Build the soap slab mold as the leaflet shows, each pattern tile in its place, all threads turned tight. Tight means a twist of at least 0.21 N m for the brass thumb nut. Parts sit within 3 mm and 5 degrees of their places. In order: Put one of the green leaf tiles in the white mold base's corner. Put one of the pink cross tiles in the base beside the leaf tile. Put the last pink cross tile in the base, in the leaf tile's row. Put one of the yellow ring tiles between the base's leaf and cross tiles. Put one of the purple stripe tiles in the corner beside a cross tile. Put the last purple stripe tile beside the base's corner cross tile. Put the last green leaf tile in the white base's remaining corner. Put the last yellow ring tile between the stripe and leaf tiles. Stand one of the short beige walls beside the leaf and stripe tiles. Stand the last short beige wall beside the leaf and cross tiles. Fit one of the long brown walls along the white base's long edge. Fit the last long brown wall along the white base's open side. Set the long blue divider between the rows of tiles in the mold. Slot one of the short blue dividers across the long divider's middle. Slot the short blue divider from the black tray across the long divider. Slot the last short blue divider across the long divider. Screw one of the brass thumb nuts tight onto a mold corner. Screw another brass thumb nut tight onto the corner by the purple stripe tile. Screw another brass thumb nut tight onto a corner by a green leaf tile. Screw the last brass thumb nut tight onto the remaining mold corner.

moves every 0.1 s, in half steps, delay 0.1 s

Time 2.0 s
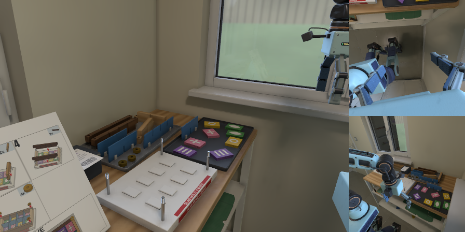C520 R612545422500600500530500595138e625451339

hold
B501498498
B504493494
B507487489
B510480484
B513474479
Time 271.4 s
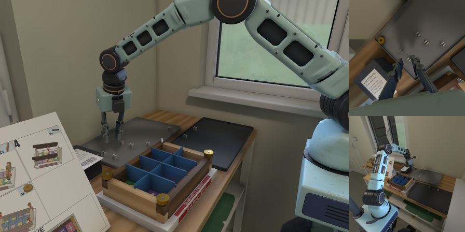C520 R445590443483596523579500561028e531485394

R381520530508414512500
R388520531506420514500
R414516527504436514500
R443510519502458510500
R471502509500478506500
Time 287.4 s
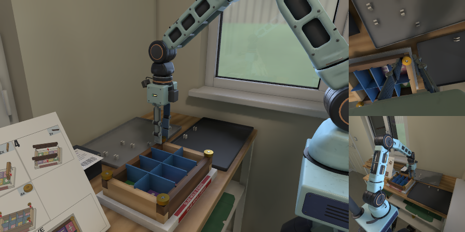C520 R491587442500600501537500593038e553466405

R500500500500388500500
R500500500500386500500
R500500500500386500500
R500500500500388500500
R500500500500388500500
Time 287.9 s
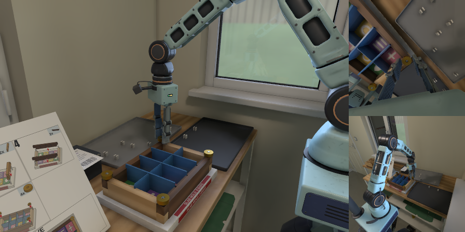C520 R491587442500600500436500577038e557466412

R500500500500390500500
R500500500500386500500
R500500500500404500488
R500500500500448500500
hold
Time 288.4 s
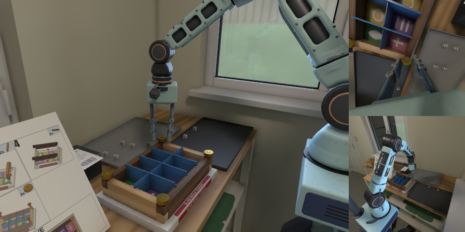C520 R491587442500600500400500492032e560468420

hold
R500500500499518501500
R500500500499562501500
R500500500500598500500
R500500500500612500500
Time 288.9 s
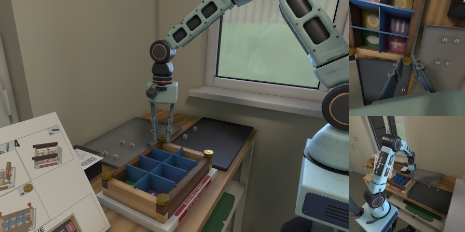C520 R491587442500600500402500521028e560467419

R500502500500612500500
R500502500499612499500
R500502500499614499500e481498467
R500502500500612500500
R499502499501612499500
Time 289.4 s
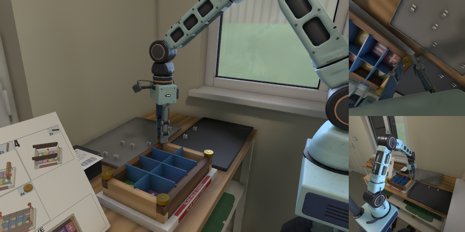C520 R491587442499600500471500596028e556466411

R500502500499612499500
R500502500499612499500
R500502500500614500500
R500502500501612499500
R500502500500612500500
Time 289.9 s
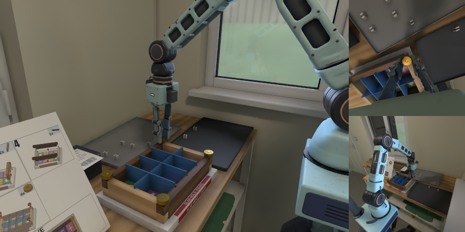C520 R491587442499600500570500571028e552466404

R500502500499614499500
R500502500499612499500
R500502500501614499500
R501502501501612499500
R501502501500614500500
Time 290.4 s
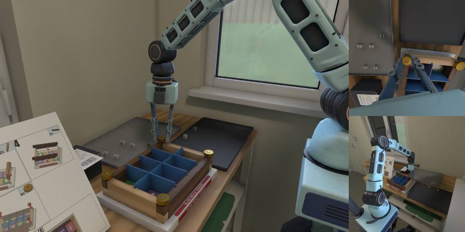C520 R491587442500600500596500473028e548468396

R501502501500614500500
R501502501499612499500
R501504501499614499500
R501504501501594499500
R501502499501552499500
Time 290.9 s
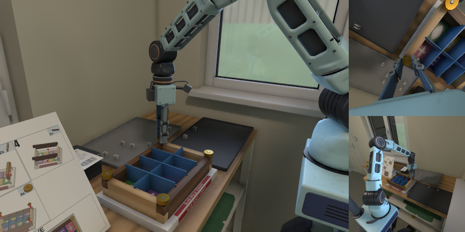C520 R491587442499600500524500403028e544470389

hold
hold
R500502500500500500510
hold
hold
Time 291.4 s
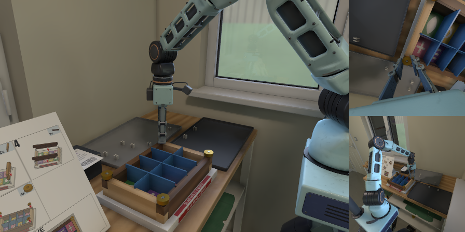C520 R491587442499600500509500400030e543471387

R500500500
R500500500500496500500
R500500500500460500500
R500498500500416500500
R499498501500394500500
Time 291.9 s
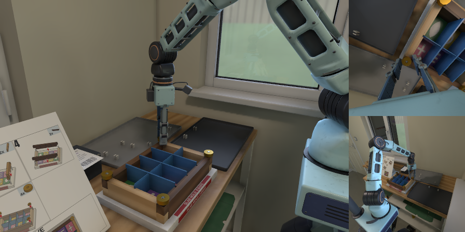C520 R491588442500600500530500405038e543471388

R500500500501386501500
R500500500501386501500
R500498500500388500500
R499498501500390500500
R500500500500388500500
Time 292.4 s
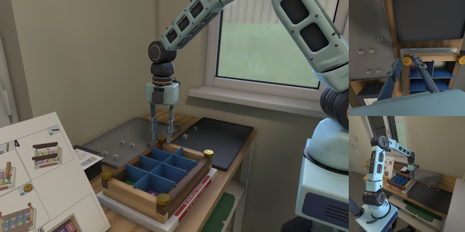C520 R491587442500600500598500480038e548468396

R501500499500388500500
R500500500500388500500e512496522
R500500500500388500500
R500500500500390500500
R500500500500388500500
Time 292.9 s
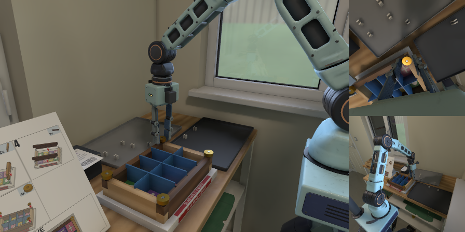C520 R491588442500600500565500576038e552467403

R500500500499386501500
R500500500499388501500
R501500501500388500500
R500500500501388501500
R500500500501386501500
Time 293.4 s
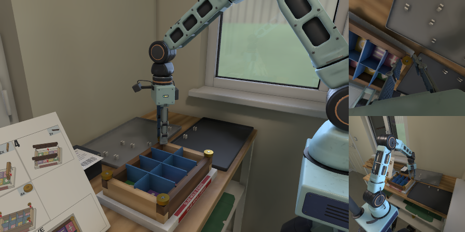C520 R491588442500600500464500593038e556466410

R500500500500388500500
R500500500500386500500
R499500501500388500500
R500498500500390500488
R500500500500426500500
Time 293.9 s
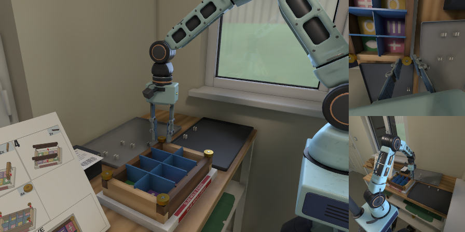C520 R491588442500600500401500513038e559467418

R501500499500470500500
hold
R501500499500504500500
R501502499500540500500
R501502499500584500500
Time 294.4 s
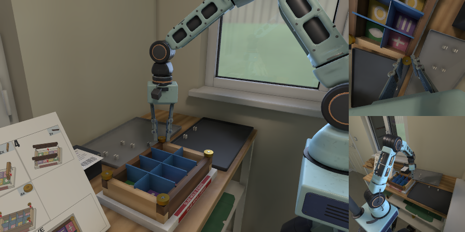C520 R491587442500600500400500495028e561468420

R500502500500608500500
R500502500499612499500
R500502500499614499500
R499502499500614500500
R499502499500612500500
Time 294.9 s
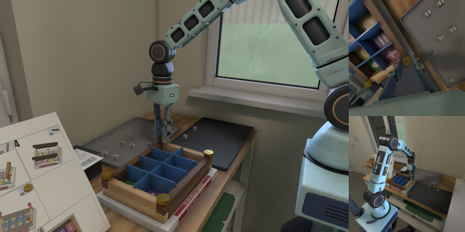C520 R491587442500600500443500582028e557467414

R500502500500612500500
R500502500499612499500
R500502500499612499500e481502467
R500502500500614500500
R500502500501614499500
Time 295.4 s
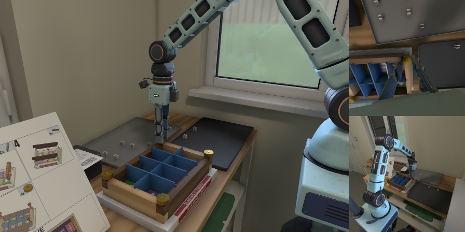C520 R491587442500600500544500590028e553466406

R500502500499612499500
R500502500500610500500
R500502500501612499500
R500502500500612497500
R501502501499612499500
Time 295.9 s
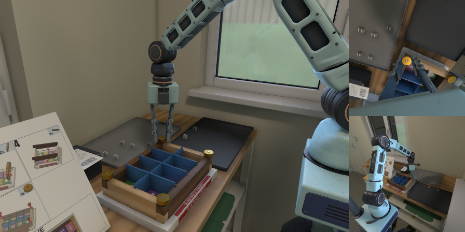C520 R491587442500600500600500504028e549467398

R501502501500612500500
R501504501500614500500
R501504501501612499500
R501504501500614497500
R501502501500608497500
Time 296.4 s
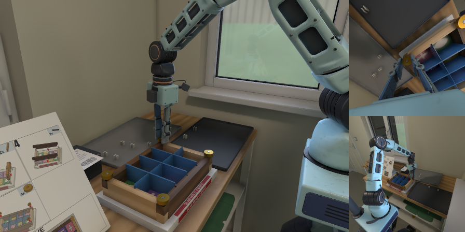C520 R491588442500600500552500414028e545470391

R500502500500576500500
R501502499500530500500
hold
hold
R500502500501498499510
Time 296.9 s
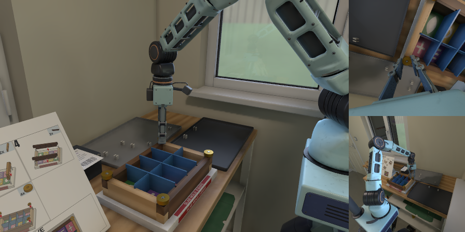C520 R491588442499600500509500400028e542472387

hold
hold
R501500501
R501500501500482500500
R500500500500438500500
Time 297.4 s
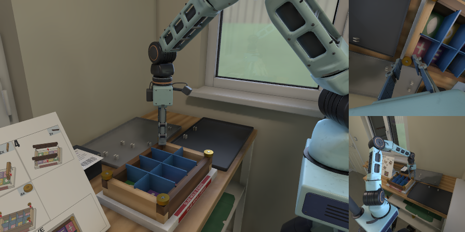C520 R491588442500600500512500401038e542472387

R500498500499402501500
R500498500500388503500
R500500500501386501500
R499500499500386500500
R499500501500388500500
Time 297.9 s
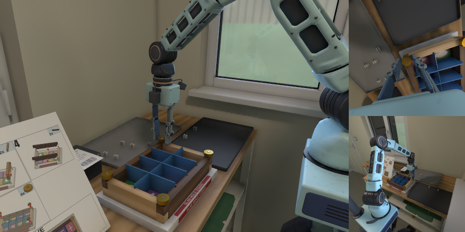C520 R491588442500600500587500450038e546469393

R500498500500388500500
R501498499500388500500
R500500500500388500500
R499500501500386500500
R499500501499388501500
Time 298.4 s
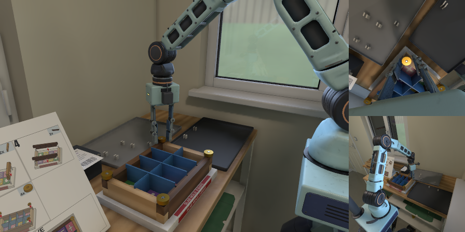C520 R491588442500600500585500552038e550467401

R500500500499388501500
R500500500501388501500
R500500500501386501500
R501500499500386500500
R500500500500390500500
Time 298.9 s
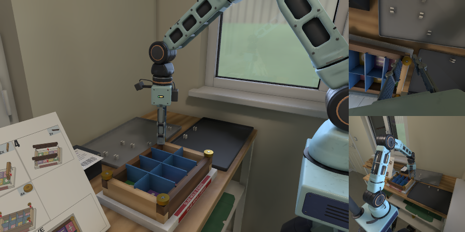C520 R491588442500600500495500600038e555466409

R500500500500388500500e510502519
R500500500500388500500
R500500500500386500500
R501500501501386501500
R500500500501388501500
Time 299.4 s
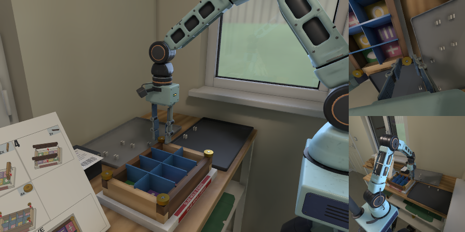C520 R491588442500600500410500543038e558467415

R499498499500406500488
R499500501500450500500
R500500500500486500500
R501500499500498500500
R501500499500518500500
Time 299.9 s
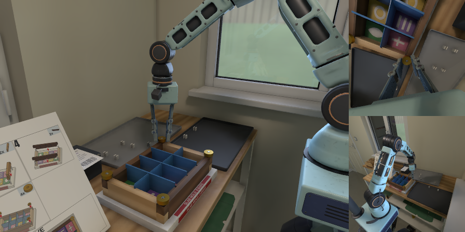C520 R491588442500600500400500490028e560468420

R501500499500564500500
R501500499499602499500
R500500497499616499500
R499502499500620500500
R499502499500616500500
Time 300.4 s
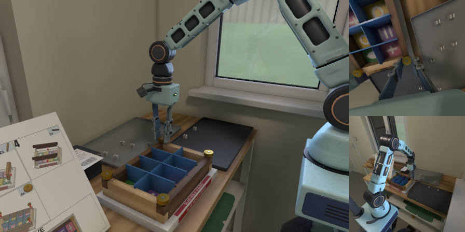C520 R491588442500600500422500562028e558467415

R499502499500616500500
R499502499500618500500
R499502499500616500500
R500502500499618499500
R499502501497618500500
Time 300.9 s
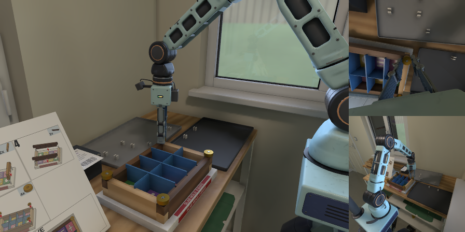C520 R491588442500600500521500598028e554466407

R500502500500618500500
R500502500500618500500
R500502500500618500500
R500502500500616500500
R500502500500620497500
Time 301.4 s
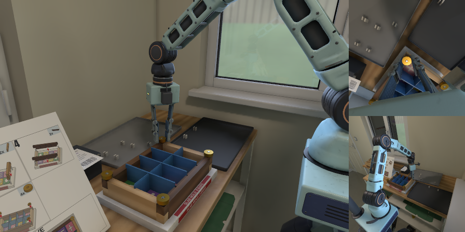C520 R491588442499600500597501524028e550467400

R501502501499616499500
R501502501500616500500
R501502501501618499500e477512463
R501504501500618497500
R501504501499604499490
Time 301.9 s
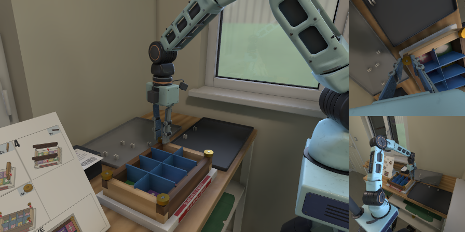C520 R491588442500600500564500423028e545469392

R501502501500568500490
R501502499501542499490
R500502500501530499500
R500502500500530500500
R500502500500530500500
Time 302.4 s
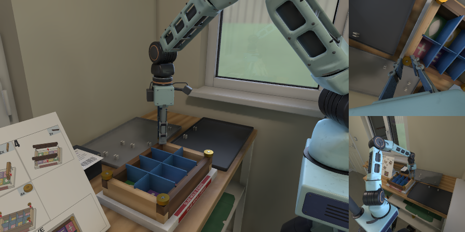C520 R491588442499600500516500401027e542471387

R500502500500526500500
R500502500499516499500
hold
hold
R500502500500514500500
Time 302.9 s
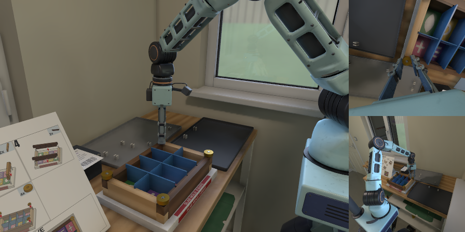C520 R491588442500600500502500400028e541472386

R500502500500522500500
R501502499500516500500
hold
hold
R500502500501502499511
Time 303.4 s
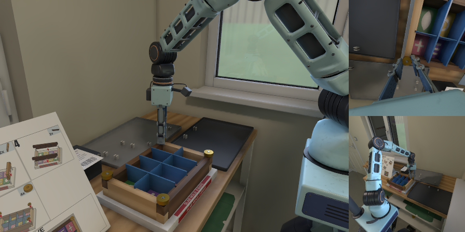C520 R491588442499600500492500400028e541472385

hold
hold
hold
R500498500
hold
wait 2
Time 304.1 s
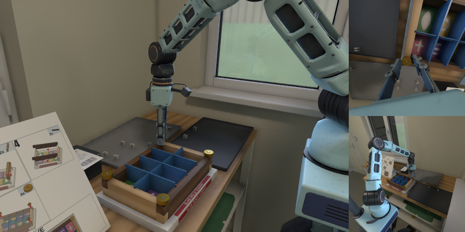C520 R491588442500600500491500400040e541473385

R501478499
R503456494500494500510
R506450484500464500500
R511460470500432500520
R514466461500412500500
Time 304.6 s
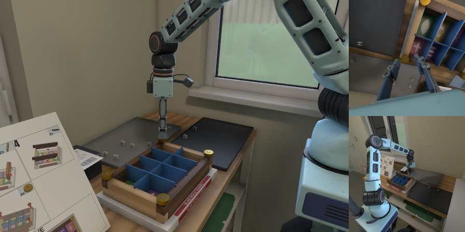C520 R492580439500600500510500401052e545469384

R515470457500406500518
R518474457500404500500
R517474454499402501518
R517472454499402499500
R516472455499402499518
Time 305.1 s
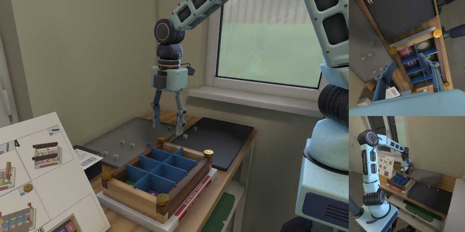C520 R497572427499600500585501447084e560459385

R516474455500404500500
R519472455500402500519
R519474455500404500500
R516474455499404499519
R516474455499404499500
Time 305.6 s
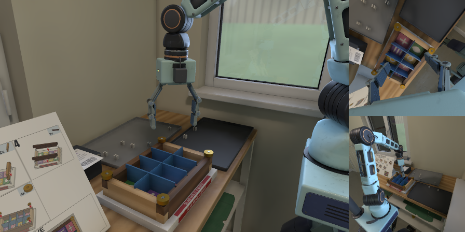C520 R501564414499600500593501537112e573453385

R515474457500404500518
R518474457500406500500
R516474458500412500511
R511482470500432500500
R509490481499456499500
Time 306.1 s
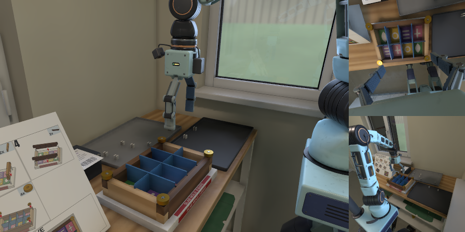C520 R505557403499600500531500595138e583450385

R504494490499480499500
R500498497500494500500
hold
hold
R500500500
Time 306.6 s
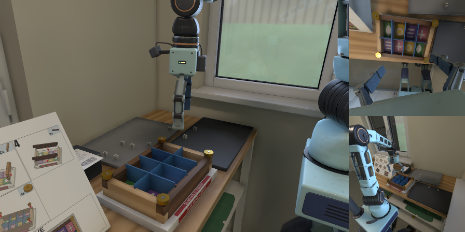C520 R506556401500600500517500599138e585450385

hold
hold
hold
hold
hold
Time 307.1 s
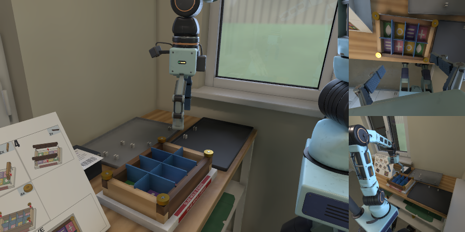C520 R506556401500600500517500598138e585450385

done
